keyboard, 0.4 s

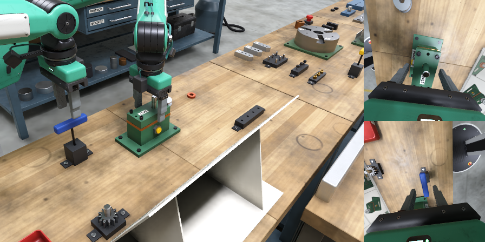R -231 419 611, 0 100 0, -75 0 66, 45. L -53 488 724, 0 100 0, 75 0 -66, 80. Camera 580, 4 58 81, 100 -7 0

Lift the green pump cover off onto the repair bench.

L> f3 x40
